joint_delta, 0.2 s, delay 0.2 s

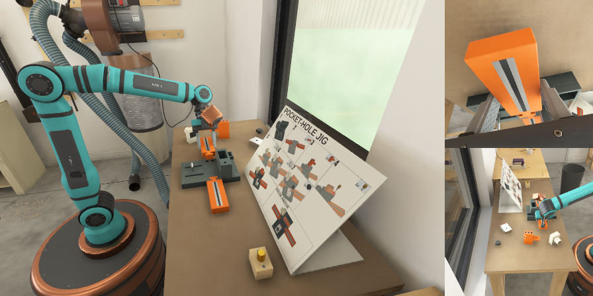R joints -22 -2 111 -30 80 109, 600 95 54, 9 -50 -86, 98 18 0, 55. Camera 684 -712 512, -2 86 -50, 100 0 -4

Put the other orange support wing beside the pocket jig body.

R500501503500496502490
